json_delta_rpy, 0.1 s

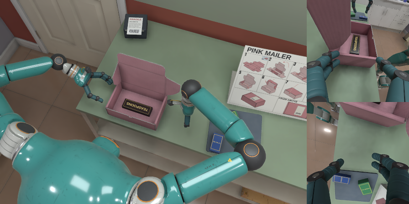R 456 -212 111, 0 0 -100, 93 37 0, 67, tips 0 -43 145, 12 41 146, -12 41 147. L 427 171 107, 3 -85 -52, -99 -10 10, 88, tips 0 53 145, 12 -52 146, -12 -52 146. Base. Camera -34 -305 1232, 39 20 -90, 41 -91 -2

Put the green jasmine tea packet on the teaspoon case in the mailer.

{"right": {"position": {"x": 10.9, "y": -20.8, "z": -2.6}, "rotation": {"roll": 0.1, "pitch": -0.1, "yaw": 1.7}}}
